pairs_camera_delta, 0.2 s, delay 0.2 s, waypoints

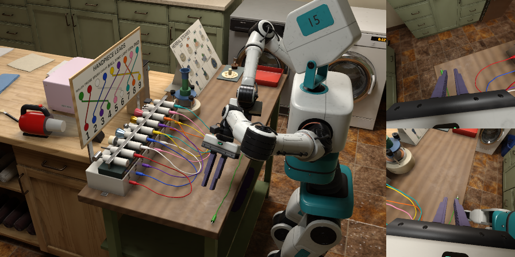R 221 -31 1872, 9 38 92, 98 12 -14, 21. L 54 196 1521, -32 95 8, -85 -32 42, 21. Base. Camera 1119, 0 -84 -55

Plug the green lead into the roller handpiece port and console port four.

R: position x=+31 y=+29 z=+30 rotation rx=+0.2 ry=+8.3 rz=+4.2 | L: position x=+25 y=+51 z=+1 rotation rx=-2.0 ry=-8.8 rz=-7.3 | base forward=+0 left=+0 turn_left=+0.0
